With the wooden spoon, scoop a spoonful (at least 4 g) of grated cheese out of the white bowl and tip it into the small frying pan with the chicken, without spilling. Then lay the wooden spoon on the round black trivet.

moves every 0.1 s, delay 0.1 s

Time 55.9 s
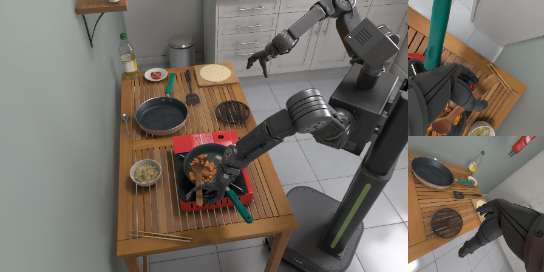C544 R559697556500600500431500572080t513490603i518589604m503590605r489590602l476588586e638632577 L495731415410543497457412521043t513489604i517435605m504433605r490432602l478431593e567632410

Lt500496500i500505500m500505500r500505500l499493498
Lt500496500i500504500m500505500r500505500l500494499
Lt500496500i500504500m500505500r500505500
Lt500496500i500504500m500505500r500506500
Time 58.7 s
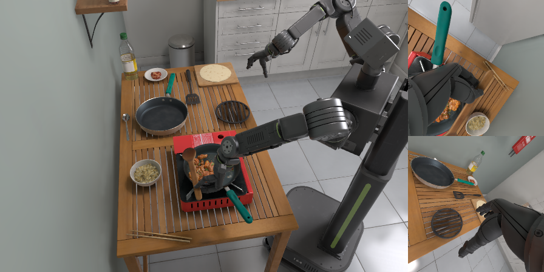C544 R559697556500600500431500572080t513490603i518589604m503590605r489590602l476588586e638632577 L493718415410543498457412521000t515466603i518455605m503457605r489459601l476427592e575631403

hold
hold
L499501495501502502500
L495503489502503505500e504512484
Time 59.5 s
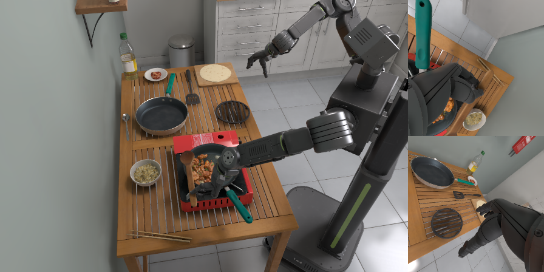C544 R559697556500600500431500572080t513490603i518589604m503590605r489590602l476588586e638632577 L488720407405531508471406519000t515466603i518455605m504457605r490459601l477428592e578639393

L476514458506513521500
L474514457505513521500t502465476m500514491
L473514458505512522500
L470514459504511521500
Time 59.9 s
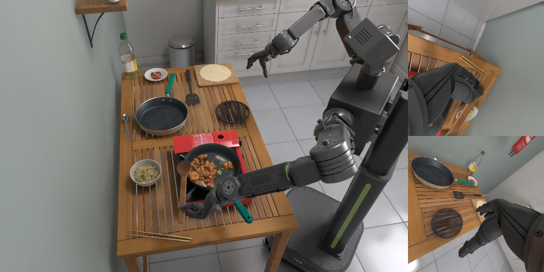C544 R559697556500600500431500572080t513490603i518589604m503590605r489590602l476588586e638632577 L479724394403509522495401514000t515466603i518455605m504457605r490459601l477428592e581654382

L468514462502510522500
L464513465500509521500
L458510471498508521500
L453506478494506520500
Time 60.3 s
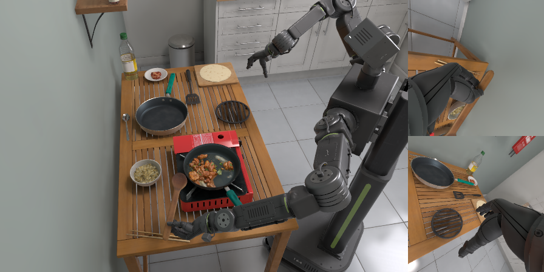C544 R559697556500600500431500572080t513490603i518589604m503590605r489590602l476588586e638632577 L469728384406489532516402511000t515466603i518455605m504457605r490459601l477428592e579669377

L449500491489502517500t501465477
L448494503485498513500
L455489515483495507500
L464487523483493501500e478520513
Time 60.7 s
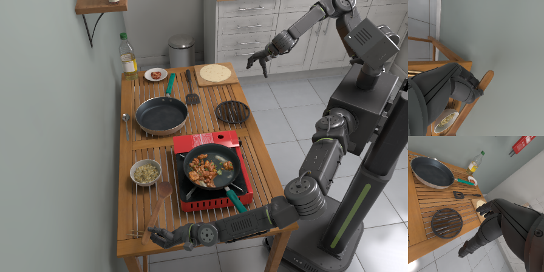C544 R559697556500600500431500572080t513490603i518589604m503590605r489590602l476588586e638632577 L452728383410476537534409523000t514466603i518455605m504457605r490459601l477428592e566685382

L472485529482492497500e484515511
L476483534482492494500e484509512
L478480538481491492500
L481479542480491490500
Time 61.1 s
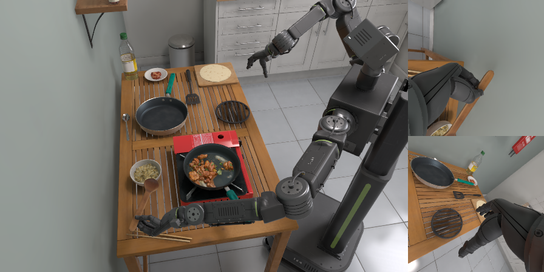C544 R559697556500600500431500572080t513490603i518589604m503590605r489590602l476588586e639633577 L443724393407487533527414543000t514466603i518455605m504457605r490459601l477428592e562689385

L483480545480491488500
Re498499499 L485480546481491487500e469490526
L487481547481491486500
L488479546481491486500
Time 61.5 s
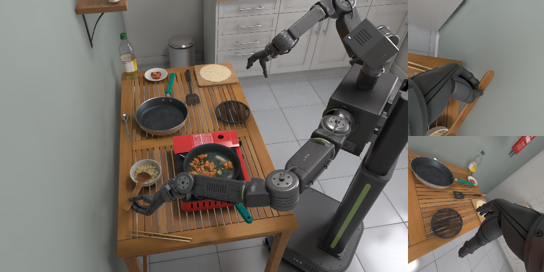C544 R559697556500600500431500572080t513490603i518589604m503590605r489590602l476588586e639632577 L438720407403507525511423563000t514466603i518455605m504457605r490459601l477428592e553687392

L490480546481491486500
L491482545481492486500t500465478m501515491
L494486544481493489500
L497491539480495492500
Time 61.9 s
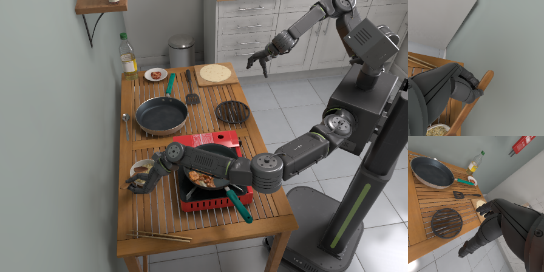C544 R559697556500600500431500572080t513490603i518589604m503590605r489590602l476588586e639632577 L435715421404525513495438578000t514467603i518455605m503457605r490459601l477428592e543682405

L500496533481496496500
L501500525484498499500
L502501516489499500500
hold
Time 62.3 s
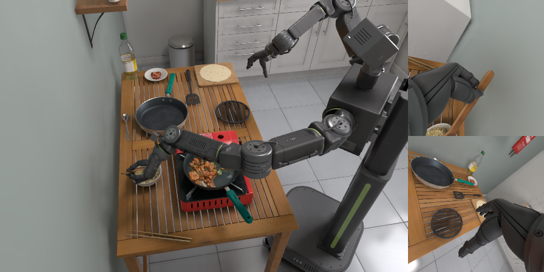C544 R559697556500600500431500572080t513490603i518589604m503590605r489590602l476588586e639632577 L434714430405529505491454588000t514467604i518455605m503458605r490459601l477428592e538680414

hold
L502499501
hold
hold
L501502501498500501500
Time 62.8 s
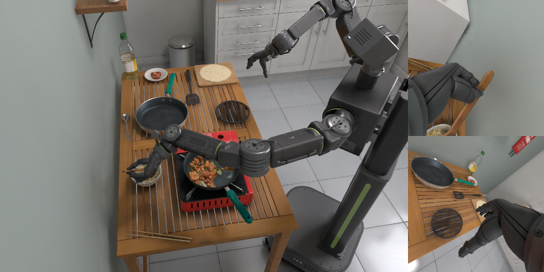C544 R559697556500600500431500572080t513490603i518589604m503590605r489590602l476588586e639632577 L435715430405529504491456589000t514467604i518455605m503458605r490459601l477428592e538680415

L501506502496501502500
L501511504493501502500
L501515505492502503500
L501517506491502503500
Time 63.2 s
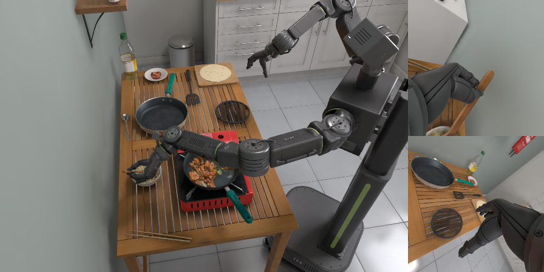C544 R559697556500600500431500572080t513490603i518589604m503590605r489590602l476588586e639632577 L434717431404528504492460591000t514467604i518455605m503458605r490459601l477428592e537681415

L501518506491502503500t499465477m501515490
L502520506493501502500
L502520506
L502520506499501501500
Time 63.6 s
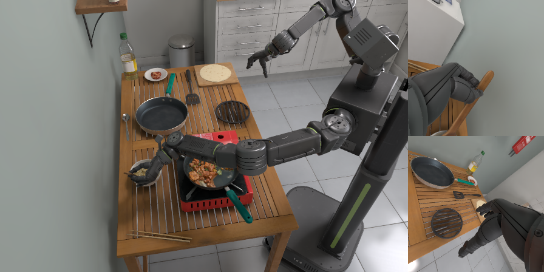C544 R559697556500600500431500572080t513490603i518589604m503590605r489590602l476588586e639632577 L434724433403525503495469595000t514467603i518455605m504458605r490459601l477428592e536684419

L502520505502500500500
L502517505505500500500
L502516504508500499500
L502514503510500499500
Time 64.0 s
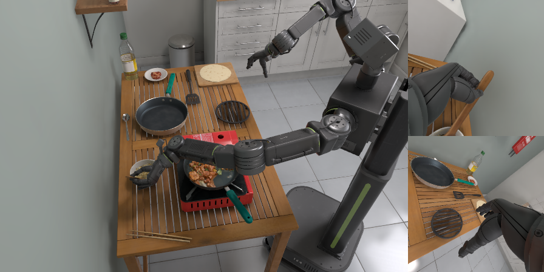C544 R559697556500600500431500572080t513490603i518589604m503590605r489590602l476588586e639632577 L434730434403525504495466594000t514467603i518455605m504458605r490460601l477428592e535686420

L502515502513500498500
L502516499515500498500
L501518496518500498500
L501519494519500498500
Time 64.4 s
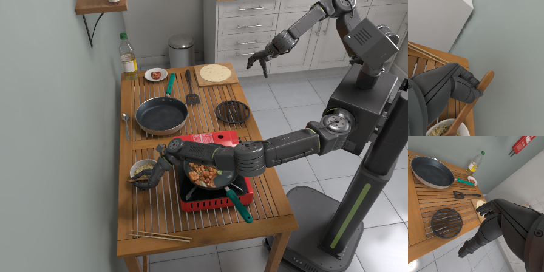C544 R559697556500600500431500572080t513490603i518589604m503590605r489590602l476588586e639632576 L434736435404526508494451587000t514467603i518455605m504458605r490459601l477428592e536688419

L501521492520500498500
L501519492521500498500
L501518493521501498500
L501516494520501498500
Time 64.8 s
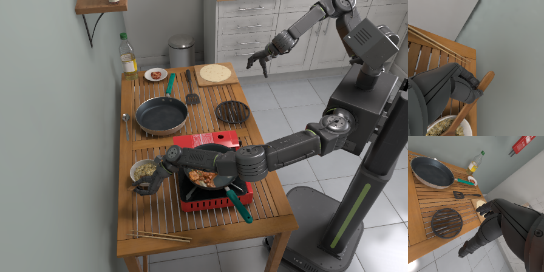C544 R559697556500600500431500572080t513490603i518589604m503590605r489590602l476588586e639632577 L434743432405527514492433574000t513467603i518456605m504457605r490459601l477428592e537690416

L501515494519500498500
L501513496518500498500
L501512496517500498500
L501512497517500498500
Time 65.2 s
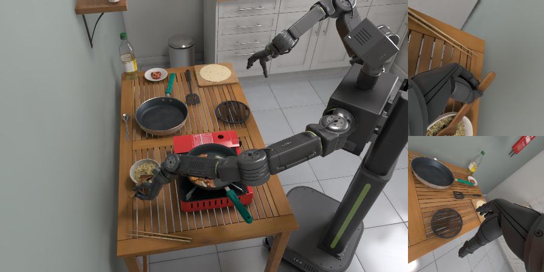C544 R559697556500600500431500572080t513490603i518589604m503590605r489590602l476588586e639632577 L434747431405526519490420559000t513468604i518456604m504457605r490458601l477428592e538692414

L500512498517500498500
L501512498517500498500
L501511497516500498500
L502509496516500498500
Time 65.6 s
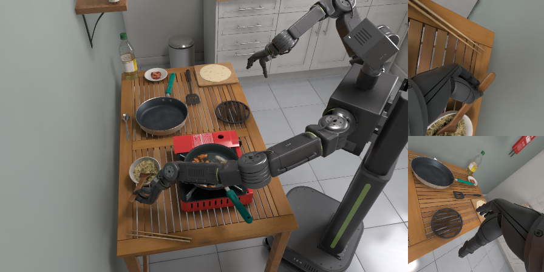C544 R559697556500600500431500572080t513490603i518589604m503590605r489590602l476588586e639632577 L434752430406525524488411544000t513468604i518457604m504457605r490458602l477428592e539693413

L501508495515500498500
L501506495515500498500
L501505496514500499500
L501503496514500499500
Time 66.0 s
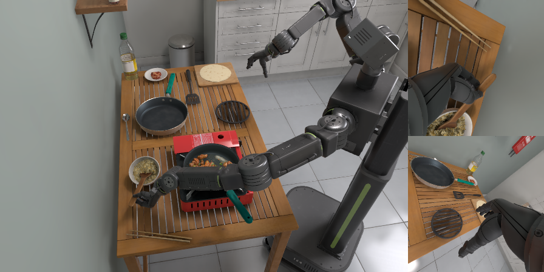C544 R559697556500600500431500572080t513490603i518589604m503590605r489590602l476588586e639632577 L434754429407523527486406531000t512468604i518458604m504457605r489457602l477427592e539695412

L501501495513500499500t502463477i498521487r501507497
L501499494512500499500
L502497494511500499500
L502497494510500499500
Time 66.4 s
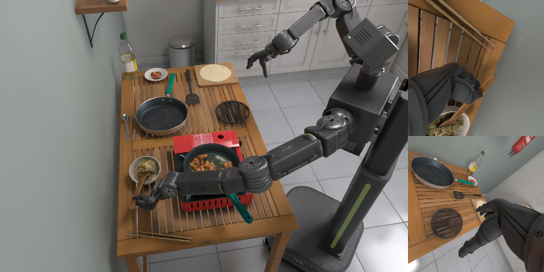C544 R559697556500600500431500572080t513490603i518589604m503590605r489590602l476588586e639632577 L433755427407521530484403517000t511469604i518458604m504458605r489458602l476428592e540697411

L502497496508500499500
L501497498
hold
hold
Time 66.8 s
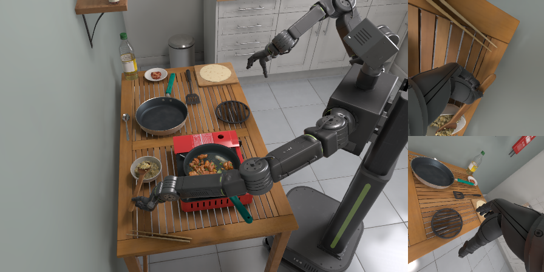C544 R559697556500600500431500572080t513490603i518589604m503590605r489590602l476588586e639632577 L433754426407519532483402509000t512469604i518458604m504458605r489458602l476428592e540698411

hold
hold
Lt503462476r502507497
hold
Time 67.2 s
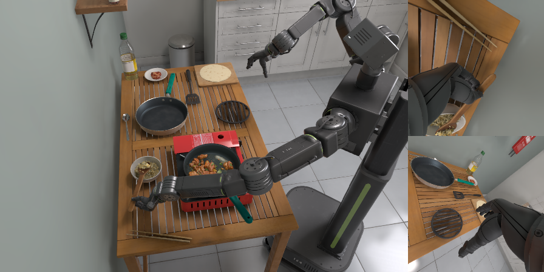C544 R559697556500600500431500572080t513490603i518589604m503590605r489590602l476588586e639632577 L433754426407519532483402509000t512469604i518458604m504458605r489458602l476428592e540698411

hold
L502498500
hold
hold
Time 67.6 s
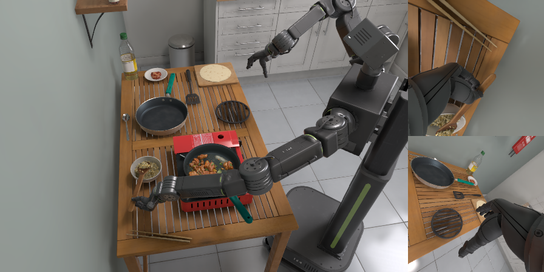C544 R559697556500600500431500572080t513490603i518589604m503590605r489590602l476588586e639632577 L433754426407519532483402509000t512469604i518458604m504458605r490458602l477428592e540698411

Lt504462477
hold
L502498500501500501500
L502497500502500502500
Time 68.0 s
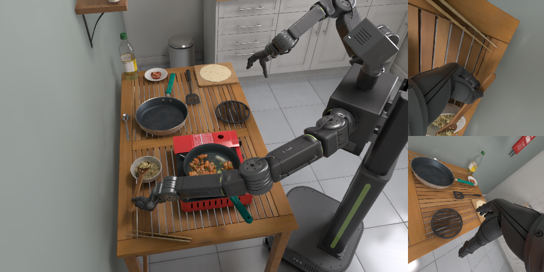C544 R559697556500600500431500572080t513490603i518589604m503590605r489590602l476588586e639632577 L433754426407519532483402509000t513469604i518458604m504458605r490459602l477428592e541698411

L502495500503501503500
L501493500505501504500
L501491500506501505500
L501491499506501505500
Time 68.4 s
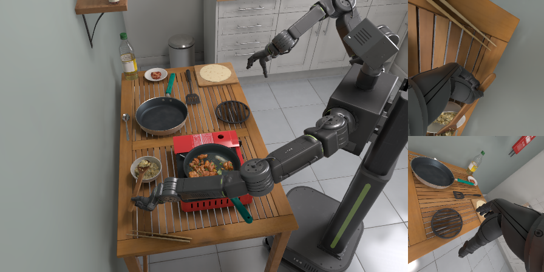C544 R559697556500600500431500572080t513490603i518589604m503590605r489590602l476588586e639632577 L433753426407514534486401505000t513469604i518458604m504458605r491459602l477428592e541698409

L501491499506501505500
L501490499506500505500
L501492499505500505500
L501493499504500504500t504462476i498520488m500514491
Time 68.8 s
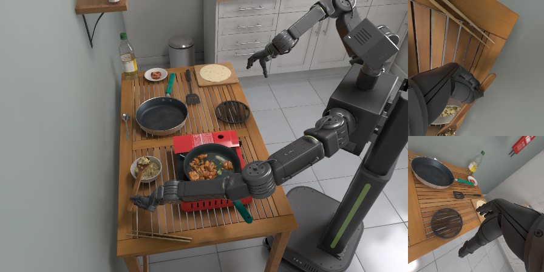C544 R559697556500600500431500572080t513490603i518589604m503590605r489590602l476588586e639632577 L433750425406508535491400498000t513469604i518458604m504458605r491459602l477428592e543699407

hold
L502497500
hold
hold
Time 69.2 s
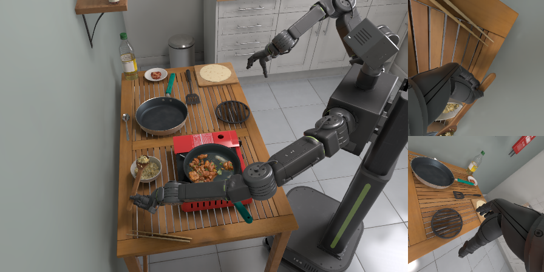C544 R559697556500600500431500572080t513490603i518589604m503590605r489590602l476588586e639632577 L433749425406505535493400496000t513469604i518458604m504458605r491459602l477428592e543699407

hold
hold
hold
L503495500
L505490500
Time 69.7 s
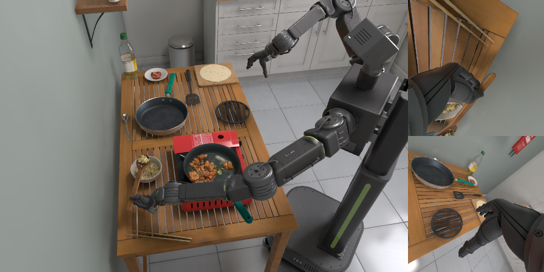C544 R559697556500600500431500572080t513490603i518589604m503590605r489590602l476588586e639632577 L433749425406505535493400496000t513469604i518458604m504458605r491459602l477428592e543699407

L509482499500501501500
L512475498499502502500
L516468497
L518463496499502502500
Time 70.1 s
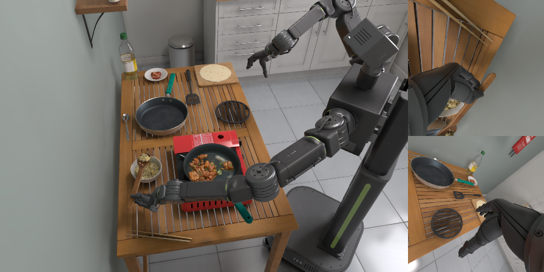C544 R559697556500600500431500572080t513490603i518589604m503590605r489590602l476588586e639632577 L435744424407504536494400497000t513469604i518458604m504458605r491459602l477428592e546695401

L522463496499502502500
L525465496498503502500
L530470497499504502500
L534476497499505502500
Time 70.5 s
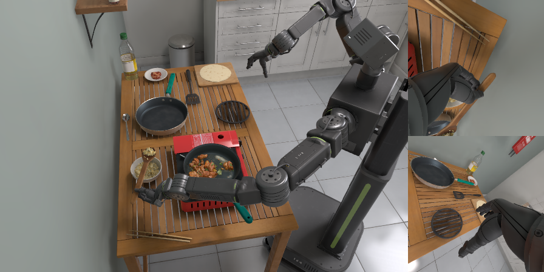C544 R559697556500600500431500572080t513490603i518589604m503590605r489590602l476588586e639632577 L441733423407503538496400499000t513469604i518458604m504458605r491460602l477428592e553689392

L538481496500506501500
L541485496500507501500m500513491r500506496
L542488496500508500500
L543490496500508500500e534492478
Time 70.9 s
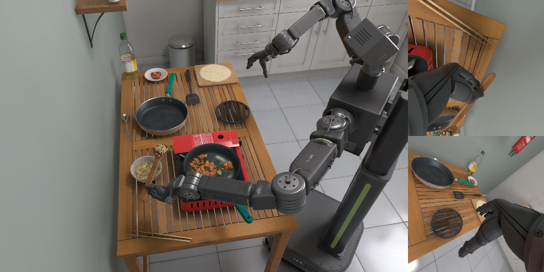C544 R559697556500600500431500572080t513490603i518589604m503590605r489590602l476588586e639632577 L453727421410502543497400499000t513469604i518458604m504458604r490460601l477428592e563685384

L542492495500509500500e534495480
L541494494500509500500e535497482
L540496494500509500500e534499484
L539499493500510500500
